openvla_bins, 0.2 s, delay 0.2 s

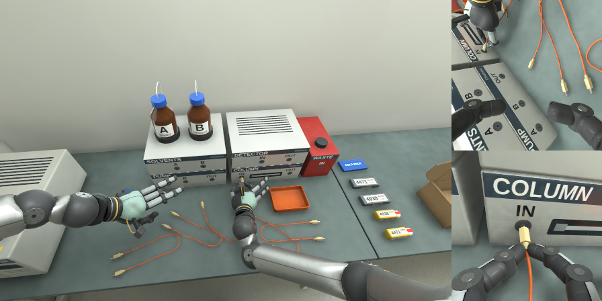R 72 144 879, 5 -43 90, 98 -17 -14, 0, tips 0 -9 144, 23 98 133, 0 7 146, -23 97 134. L -199 178 667, 56 19 81, -60 77 23, 39, tips 0 30 129, 23 -100 131, 0 -28 131, -23 -101 131. Base. Camera 799, 0 -66 -75

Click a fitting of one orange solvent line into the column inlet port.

127 125 131 128 128 128 0 128 121 132 128 125 130 128 137 135 128 124 130 128 128 128 128 128 128 80 128 128 128 128 128 128 128 128 128 128 128 128 128 128 128
